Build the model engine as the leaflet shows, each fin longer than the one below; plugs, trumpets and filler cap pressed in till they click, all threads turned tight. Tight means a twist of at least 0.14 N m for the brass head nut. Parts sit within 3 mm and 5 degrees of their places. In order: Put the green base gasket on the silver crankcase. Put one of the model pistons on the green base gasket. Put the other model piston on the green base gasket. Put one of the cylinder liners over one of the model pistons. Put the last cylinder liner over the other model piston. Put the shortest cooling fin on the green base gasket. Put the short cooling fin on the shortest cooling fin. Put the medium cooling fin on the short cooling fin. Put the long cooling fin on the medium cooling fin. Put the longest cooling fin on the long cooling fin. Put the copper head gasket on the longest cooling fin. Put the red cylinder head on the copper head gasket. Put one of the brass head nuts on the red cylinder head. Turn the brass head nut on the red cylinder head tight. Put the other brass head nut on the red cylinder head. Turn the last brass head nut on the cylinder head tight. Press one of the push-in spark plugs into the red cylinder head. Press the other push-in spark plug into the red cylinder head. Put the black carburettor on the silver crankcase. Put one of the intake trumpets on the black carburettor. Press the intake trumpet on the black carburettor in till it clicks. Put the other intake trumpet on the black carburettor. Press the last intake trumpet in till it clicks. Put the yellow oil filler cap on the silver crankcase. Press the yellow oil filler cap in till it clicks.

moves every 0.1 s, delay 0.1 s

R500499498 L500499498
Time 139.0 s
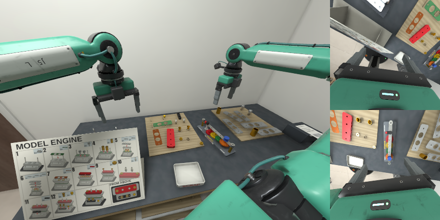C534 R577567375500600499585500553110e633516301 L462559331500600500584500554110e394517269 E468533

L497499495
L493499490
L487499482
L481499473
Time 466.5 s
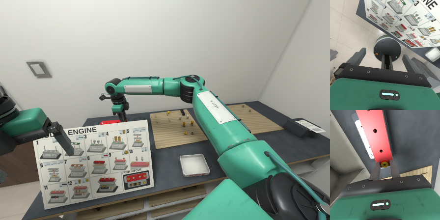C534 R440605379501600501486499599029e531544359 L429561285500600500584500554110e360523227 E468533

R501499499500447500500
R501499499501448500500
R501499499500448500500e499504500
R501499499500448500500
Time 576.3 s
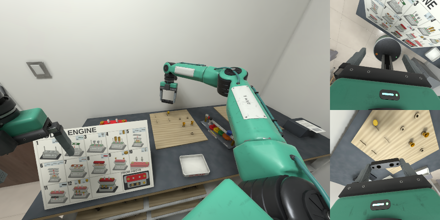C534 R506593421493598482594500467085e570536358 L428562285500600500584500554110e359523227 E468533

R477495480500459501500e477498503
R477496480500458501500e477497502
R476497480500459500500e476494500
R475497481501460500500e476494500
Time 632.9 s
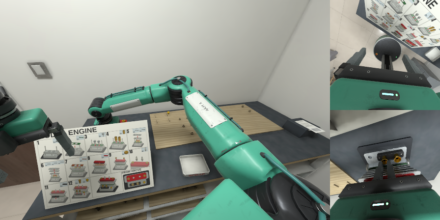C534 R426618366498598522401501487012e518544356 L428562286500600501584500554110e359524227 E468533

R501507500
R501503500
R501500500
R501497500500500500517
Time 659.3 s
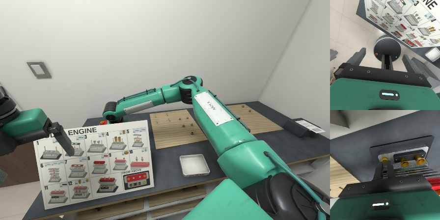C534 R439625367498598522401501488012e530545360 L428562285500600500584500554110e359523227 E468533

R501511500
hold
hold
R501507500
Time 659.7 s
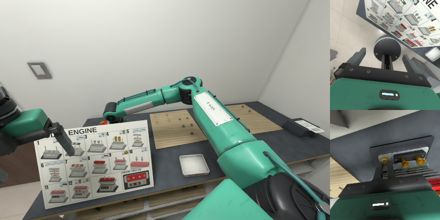C534 R438625368498598522401500488012e530545360 L428562286500600500584500554110e359524227 E468533

R501503500
R501500499
R501497499500500500514
hold
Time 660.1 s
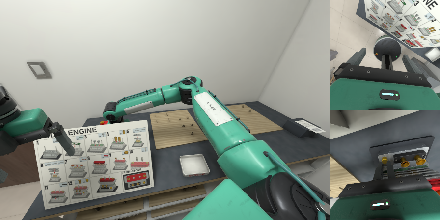C534 R439625367498598521401501488012e530545359 L428562286500600500584500554110e359524227 E468533

R501498499
hold
R501499499
R501503498e497499499
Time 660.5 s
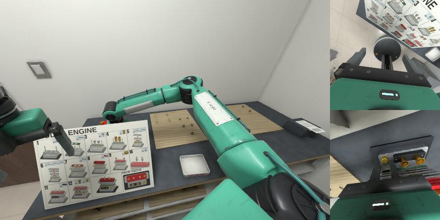C534 R439624367498598521401501488026e530545359 L429562285500600500584500554110e360523227 E468533

R501506496
R501506495
R502506496
hold
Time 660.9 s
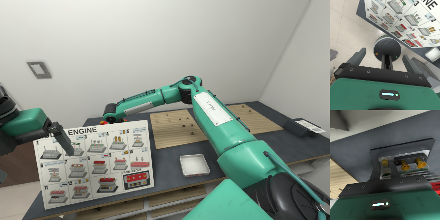C534 R439627366498598521401501488026e530545359 L429562285500600500584500554110e360523227 E468533

R501500499
R501499499500500500474
hold
hold
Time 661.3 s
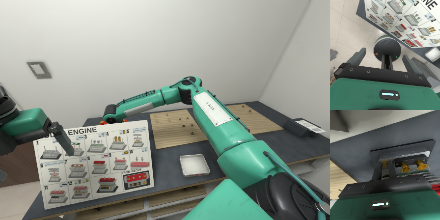C534 R439627366498598521401501488018e530545359 L429562285500600500584500554110e360523227 E468533

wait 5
R501498499
R501497499
hold
hold
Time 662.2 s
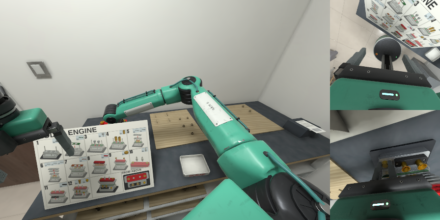C534 R439627366498598521401501488017e530545359 L429562285500600500584500554110e360523227 E468533

R501496500
R501493500
R501492499
R501494499
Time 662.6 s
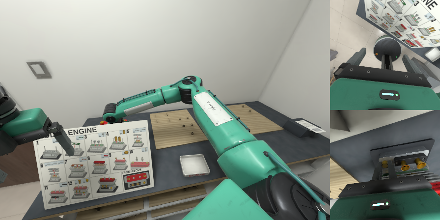C534 R439625366498598521401501488017e530544359 L429562285500600500584500554110e360523227 E468533

hold
hold
hold
hold
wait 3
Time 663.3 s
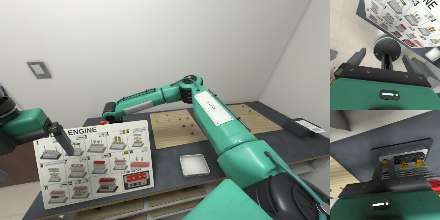C534 R439624366498598521401501488017e530544359 L429562285500600500584500554110e360523227 E468533

hold
R501501499
R501503499
R501503500
R501503500
hold
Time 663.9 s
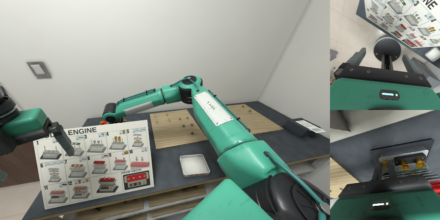C534 R439625366498598521401501488017e530544359 L429562285500600500584500554110e360523227 E468533

hold
hold
R501501499
R501503499500500500510
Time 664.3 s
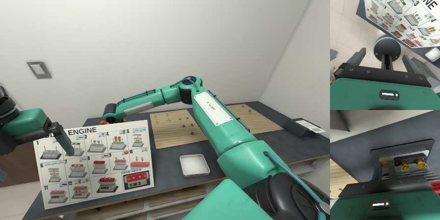C534 R439626366498598521401501488017e530545359 L429562285500600500584500554110e360523227 E468533

hold
hold
hold
R501498500
R500494501
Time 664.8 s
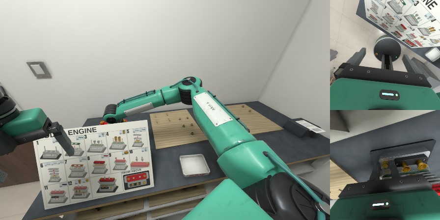C534 R439627366498598521401501488027e530545359 L429562285500600500584500554110e360523227 E468533

R500489503
R500488503
R501490503
hold
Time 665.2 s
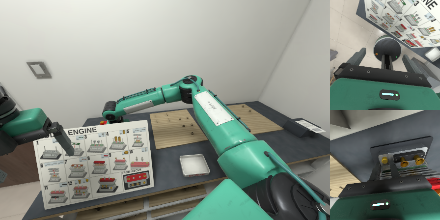C534 R439623367498598521401501488027e530544359 L429562285500600500584500554110e360523227 E468533

hold
R500499499500500500485
hold
hold
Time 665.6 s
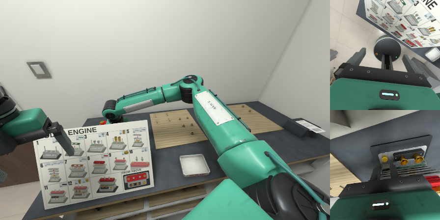C534 R439622367498598521401501488014e531544359 L429562285500600500584500554110e359523227 E468533

hold
R501500499
R501503499
R501507500
R501509500
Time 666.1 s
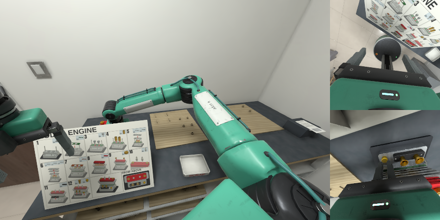C534 R439623367498598521401501488012e530544359 L429562285500600500584500554110e359523227 E468533

R501509499e497504500
R501511499e497505500
R501514499e496507500
hold
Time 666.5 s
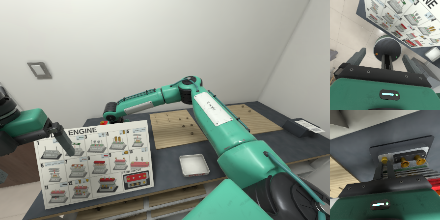C534 R438625368498598522401500488012e530545360 L428562286500600501584500554110e359524227 E468533

hold
R501509499
R501504499
R501500499
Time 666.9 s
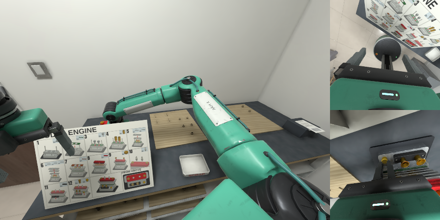C534 R438625368498598521401501488012e529545360 L428562286500600500584500554110e359524227 E468533

R501497499500500500514
hold
R501498499
hold
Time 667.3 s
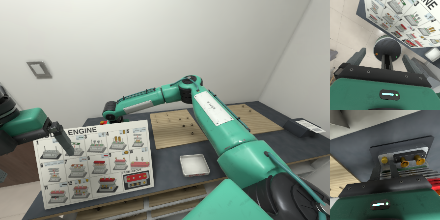C534 R439624367499598521401501488026e530544359 L429561285500600500584500554110e360523227 E468533

hold
R501502498
R501506496
R501507495
R501506495
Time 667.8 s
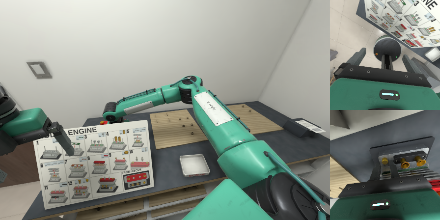C534 R439625367498598521401501488026e530545359 L429562285500600500584500554110e360523227 E468533

hold
hold
R501499500500500500473
hold
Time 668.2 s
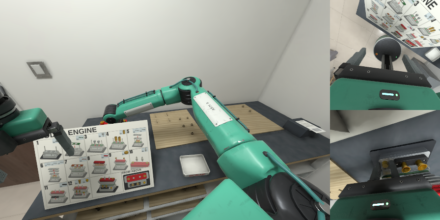C534 R439627366498598521401501488026e530546359 L429562285500600500584500554110e360523227 E468533

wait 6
R502498499
hold
hold
hold
hold
R501499499500500500514
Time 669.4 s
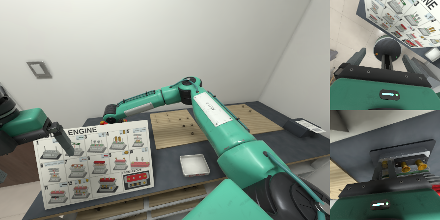C534 R439627365498598521401501488017e530546359 L429562285500600500584500554110e360523226 E468533

hold
R501500500
R501500500
R501498500
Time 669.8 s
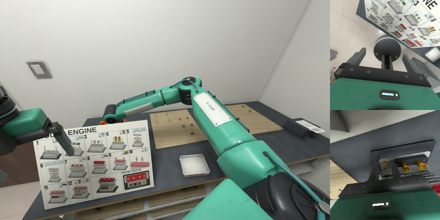C534 R439627366498598521401501487031e530546359 L429562285500600500584500554110e359523227 E468533

R501492499
R501485499
R500475499e501488498
R500466499e502482497
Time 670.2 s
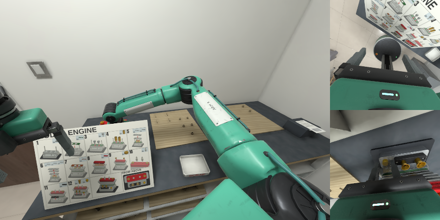C534 R439624366498598521401501488031e531544359 L429562285500600500584500554110e360523227 E468533

R500455498e503479496
R501447498500500500540e504477495
R502443497500500500540e504476494
R503444494500500500540e504475493
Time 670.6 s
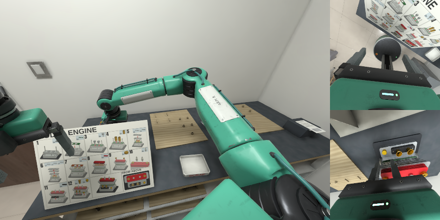C534 R439605365498598521401501488039e533535358 L429562285500600500584500554110e360523227 E468533

R505450488500500500540e505477493
R508458483500500500530e506481494
R509467483e506484495
R508474486e504488496
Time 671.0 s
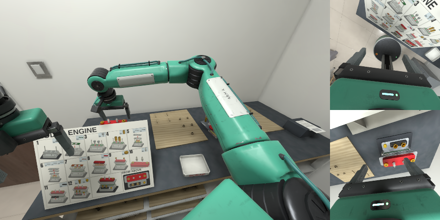C534 R441583361498598521401501488110e536524355 L429562285500600500584500554110e360523227 E468533

R505482491e502492497
R503489494
R502494497
R501498498
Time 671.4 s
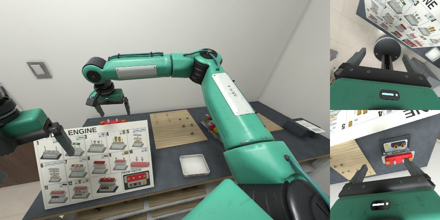C534 R443575357498598521401501488110e538519353 L428562285500600500584500554110e359523227 E468533

hold
hold
hold
hold
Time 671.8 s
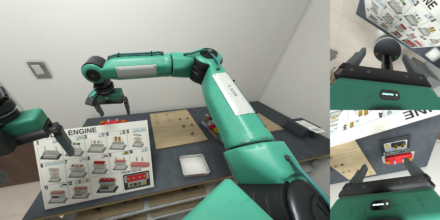C534 R443575356498598521401501488110e538519353 L428562285500600500584500554110e359523227 E468533

hold
hold
hold
hold
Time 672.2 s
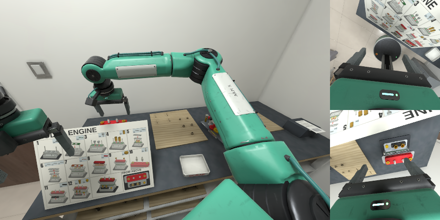C534 R443575356498598521401501488110e538519353 L428562285500600500584500554110e359523227 E468533

done
